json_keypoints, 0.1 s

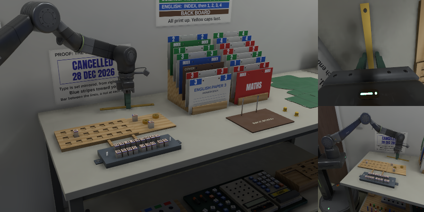R 767 -85 862, 0 0 -100, -58 -82 0, 26. Base. Camera -112 -1001 1343, 72 60 -36, 64 -77 0
{"arm": {"points": [767.4, -84.7, 982.5, 780.4, -66.3, 862.4, 754.1, -103.5, 862.5]}, "base": [0.0, 0.0, 0.000]}

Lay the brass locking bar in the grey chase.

{"arm": {"points": [767.3, -85.4, 982.5, 772.8, -77.6, 862.5, 761.3, -93.9, 862.5]}}
